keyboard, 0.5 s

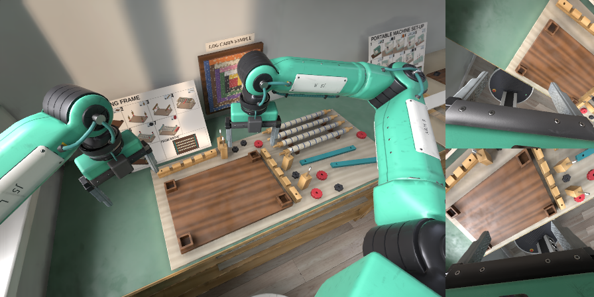R 60 430 407, 0 100 0, 100 0 0, 110. L -230 397 257, 1 100 0, 71 0 71, 110. Base. Camera 709, -4 75 67, 100 5 0

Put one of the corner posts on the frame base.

R> d5 w1 L> d5 r1 w1 B -72 -73 -2.8
